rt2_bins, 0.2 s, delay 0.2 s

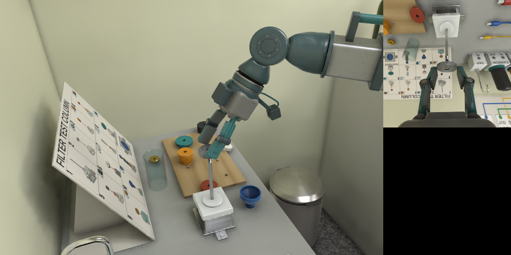R 385 594 218, 1 56 -83, -100 0 -1, 44. Camera -158 760 600, 84 -20 -51, -28 -96 -8

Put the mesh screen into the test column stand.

0 128 128 104 128 128 128 166
